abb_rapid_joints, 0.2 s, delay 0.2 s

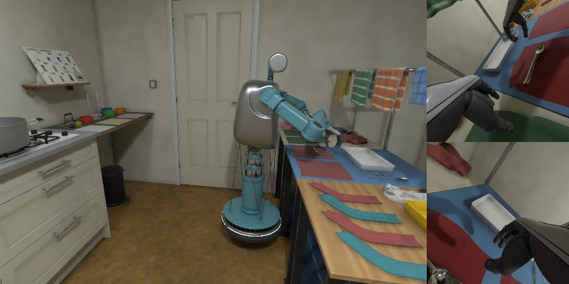R joints 62 29 -72 113 25 -90 73, 496 -86 862, 0 0 -100, 100 0 0, 38, tips 15 21 124, 21 73 126, 4 74 126. L joints 77 69 -91 133 43 -52 47, 420 210 874, 0 0 -100, -87 50 0, 40, tips 15 -11 127, 15 -86 128, 5 -45 95. Torso joints 279. Base. Camera 2 -1649 1322, -18 94 -29, 98 18 0
T_ROB_R: MoveAbsJ [62.3,29.2,-71.9,113.2,24.8,-90.2,72.5], vmax, fine, tool0;
T_ROB_R: g_MoveTo 37.8;
T_ROB_R: Set_thumb [15.2,20.6,124.2];
T_ROB_R: Set_index [21.5,73.2,125.7];
T_ROB_R: Set_middle [3.8,73.6,125.6];
T_ROB_L: MoveAbsJ [76.8,68.9,-90.8,132.7,42.8,-51.9,47.3], vmax, fine, tool0;
T_ROB_L: g_MoveTo 39.7;
T_ROB_L: Set_thumb [14.8,-11.0,126.6];
T_ROB_L: Set_index [15.4,-86.1,127.6];
T_ROB_L: Set_middle [5.5,-45.3,94.9];
Set_torso [279.0];
Set_base [0.0,0.0,0.0];

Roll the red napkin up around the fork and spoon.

T_ROB_R: g_MoveTo 38.3;
T_ROB_R: Set_thumb [15.2,19.8,125.0];
T_ROB_R: Set_index [21.4,72.5,125.7];
T_ROB_L: g_MoveTo 96.0;
T_ROB_L: Set_thumb [14.8,12.0,123.6];
T_ROB_L: Set_index [21.4,-106.1,124.5];
T_ROB_L: Set_middle [4.0,-106.4,125.0];
